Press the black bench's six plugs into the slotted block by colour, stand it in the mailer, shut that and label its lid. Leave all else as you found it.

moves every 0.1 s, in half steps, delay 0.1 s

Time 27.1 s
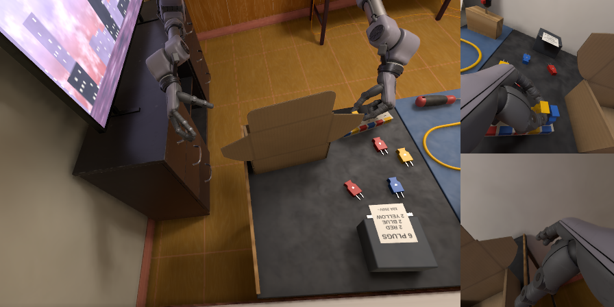C557 R450631367577553464459497409096t515488623i526605624m505606625r484606622l460602603e419609489 L567659377421558479463482591006t515468624i522440625m505455562r488457556l472460551e587610489

L500506502498500500500
L498510502
L498516504498502500500
L498518502
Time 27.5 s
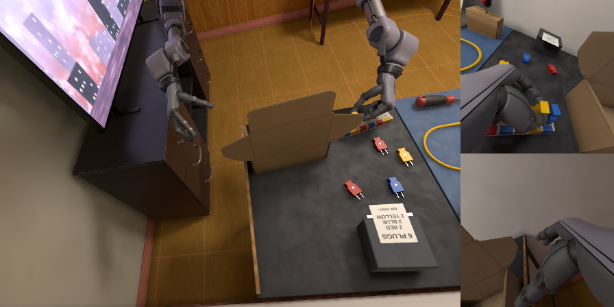C557 R450631367577553464459497409096t515488623i526605624m505606625r484606622l460602603e419609489 L567661377421557479463483592006t515468624i522440625m505455562r488457556l472460551e587610489

L498518504498502498500
L496520506498502498500
L496520506498502500500
L498518506500502500500t502485495i499515495
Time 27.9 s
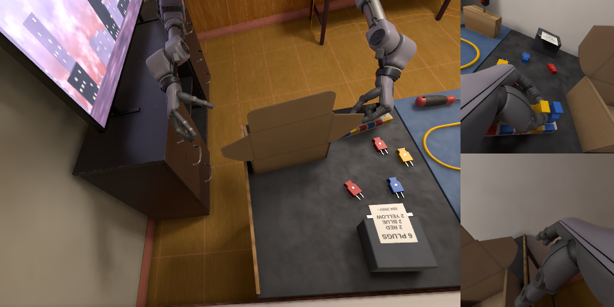C557 R450631367577553464459497409096t515488623i526605624m505606625r484606622l460602603e419609489 L567663377420557478465486592006t517468624i522440625m505455562r488457556l472460551e587610489

L496520508500502498500t501484495
L496520508t500483494i499516494
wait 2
Lt500491498i499508498
L496518508t500499500i500500501
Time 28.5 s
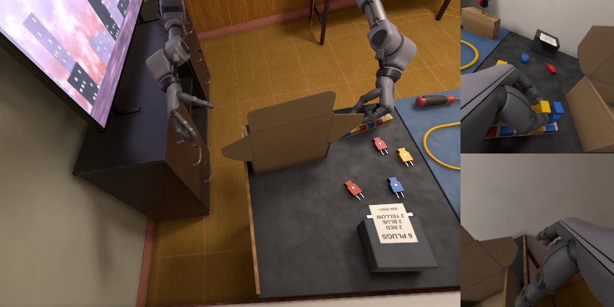C557 R450631367577553464459497409096t515488623i526605624m505606625r484606622l460602603e419609489 L567663377421557478465487593007t517469624i522440625m505455562r488457556l472460551e587610488

L496514508506500500500t500501500i500499500
L496512506506498500500i500499500
L494508506506498500500t499501500i500498500
L496504504506498500500
L496498502506498500500t500504500i501494500m500500501
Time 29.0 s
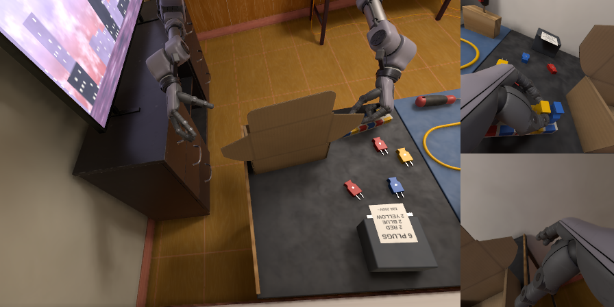C557 R450631367577553464459497409096t515488623i526605624m505606625r484606622l460602603e419609489 L567663377421557479464485592009t517471624i522439625m505455562r488457556l472460551e586610488

L496494500504498500500t499506500i501491501m500501505r500502505l500501504
L498486500t499505500i501490501m500501506r500501505l501502505
L502480500500502496500i500495500m500500506r500501505l501502506
L504476500494510488500t499500500i500500499m500500506r500501505l500501505
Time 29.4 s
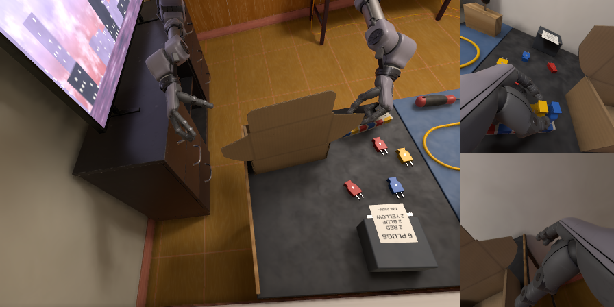C557 R450630367577553464459497409096t515488623i526605624m505606625r484606622l460602603e419609489 L567661377421558479464483592019t516476624i523429626m505456568r488458560l473462556e586610489

L504476500488516480500i500502500m500500505r500501505
L506480498480526472500m500501504r500501504
L510484498476532464500
L512488494475536460500
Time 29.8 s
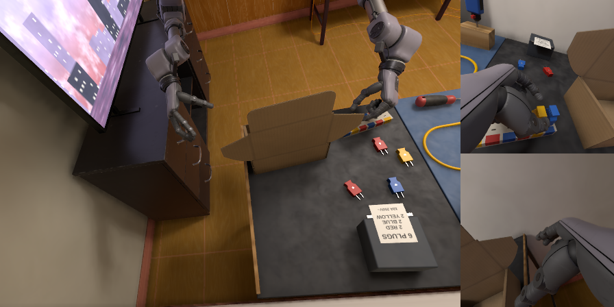C557 R450631367577553464459497409096t515488623i526605624m505606625r484606622l460602603e419609489 L568657377429568483475498597018t515476624i522431626m505456574r489460565l473462559e590609489

L510492492475536460500
L510494490473538458500
L512496490473538458500
L512500488473536458500
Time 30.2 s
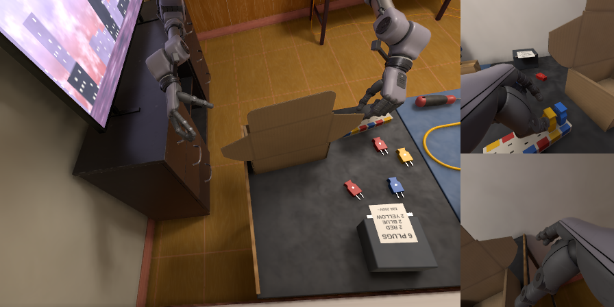C557 R450631367577553464459497409096t515488623i526605624m505606625r484606622l460602603e419609489 L571656375450586485508522597017t515476624i522431626m505457574r489460566l473462559e593608486

L512504486473536458500
L510506484473538458500
L510508484473538458500
L510510484473538458500
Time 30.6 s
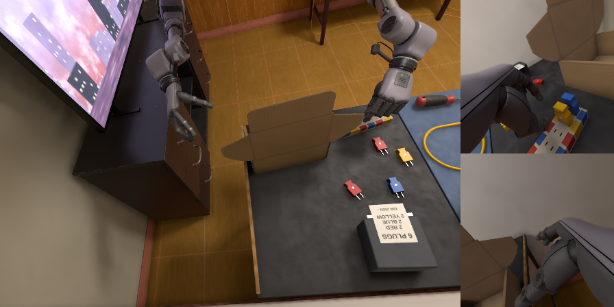C557 R450631367577553464459497409096t515488623i526605624m505606625r484606622l460602603e419609489 L575657372473594477541533585017t515476624i522431626m505457574r489460566l473462559e593609482

L510512484473538458500
L508514484473536458500
L508514486473538458500
L508516486473536458500
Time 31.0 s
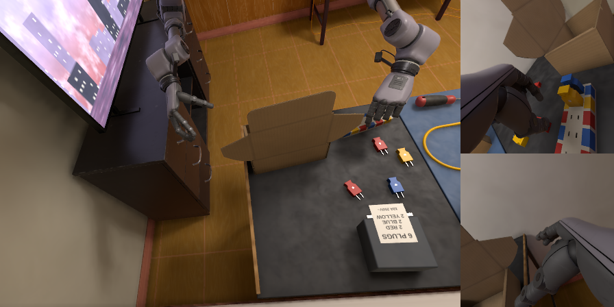C557 R450631367577553464459497409096t515488623i526605624m505606625r484606622l460602603e419609489 L577660368491593465567531567017t515476624i522431626m505457574r489460566l473462559e592610479

L508516486473536458500
L506516490477534462500
L504512492480528468500
L504508494484520476500
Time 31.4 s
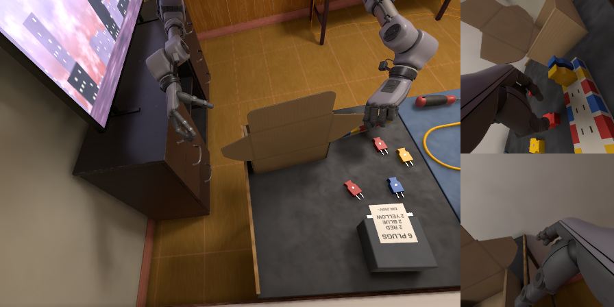C557 R450631367577553464459497409096t515488623i526605624m505606625r484606622l460602603e419609489 L579663366506586449588519543017t515476624i522431626m505457574r489460566l473462559e589612477

L502506496490512486500
L500504500496506494500
L500502500
L500500500
